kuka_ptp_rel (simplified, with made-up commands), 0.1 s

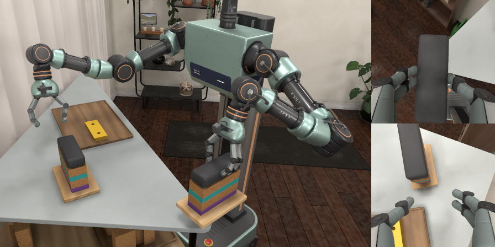R joints 65 7 49 24 -108 21, 699 -233 990, 11 32 -94, 95 -33 0, 72, tips 0 -45 145, 12 44 146, -12 44 146. L joints 12 62 136 63 -104 129, 432 340 1006, 35 0 -94, -2 -100 -1, 51, tips 0 33 144, 12 -35 146, -12 -35 147. Torso joints 672. Base. Camera 1015 802 1546, -61 -63 -48, -74 67 5

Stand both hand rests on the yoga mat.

R: PTP_REL {A1 0.02, A2 -2.24, A3 0.10, A4 -0.87, A5 0.06, A6 0.21}
R: GRIP(72.5)
L: PTP_REL {A1 0.08, A2 -0.19, A3 0.04, A4 -0.10, A5 -0.21, A6 -0.02}
L: GRIP(36.2)
